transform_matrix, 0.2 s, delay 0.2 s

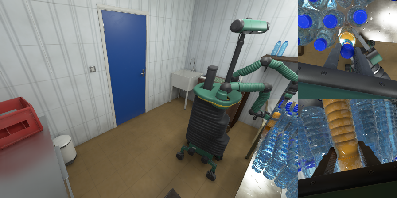R 545 177 115, 77 59 -24, -61 79 0, 52. L 548 179 264, 0 0 -100, -24 -97 0, 30. Base. Camera 194 -1516 891, -56 68 -47, 76 64 2
right matrix: -0.190 -0.610 0.769 0.545 -0.143 0.793 0.593 0.177 -0.971 0.003 -0.238 0.115; gripper: 0.052
left matrix: 0.970 -0.244 -0.002 0.548 -0.244 -0.970 -0.001 0.179 -0.002 0.002 -1.000 0.264; gripper: 0.030
base: 0.000 0.000 0.000

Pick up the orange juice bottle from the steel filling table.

right matrix: -0.191 -0.609 0.769 0.546 -0.145 0.793 0.592 0.177 -0.971 0.002 -0.240 0.114; gripper: 0.044
left matrix: 0.970 -0.244 -0.002 0.548 -0.244 -0.970 -0.001 0.180 -0.001 0.002 -1.000 0.241; gripper: 0.000
